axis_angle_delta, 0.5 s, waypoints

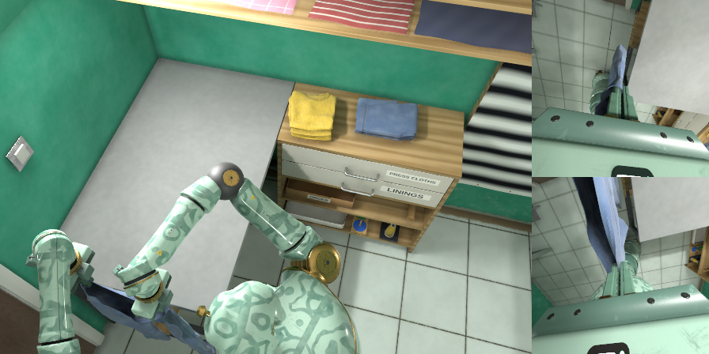R 348 38 399, 1 1 -100, 26 -97 -1, 3. L 556 85 398, 0 0 -100, 25 -97 0, 2. Base. Camera -68 163 1501, 29 -45 -84, -86 -51 -2

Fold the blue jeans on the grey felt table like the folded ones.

right position: 0.0 0.0 -4.2; gripper: 0.0
left position: -0.1 0.1 -4.3; rotation: 0.06 -0.70 -0.71 0.1
base: 0.0 0.0 0.0
